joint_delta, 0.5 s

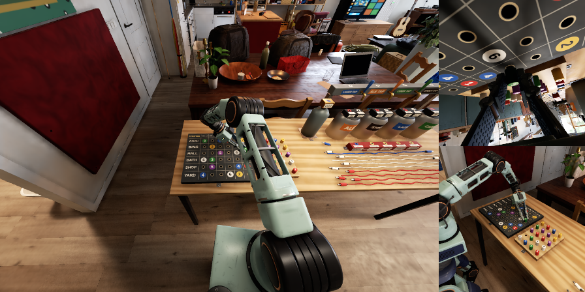R joints -18 71 16 65 -53 85 -31, 562 73 857, -9 -73 -68, 99 -13 0, 21. Torso joints 403. Base. Camera -3 144 1535, 64 8 -77, 12 -99 0

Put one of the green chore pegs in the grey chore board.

R499509498494500496501492 B500500500
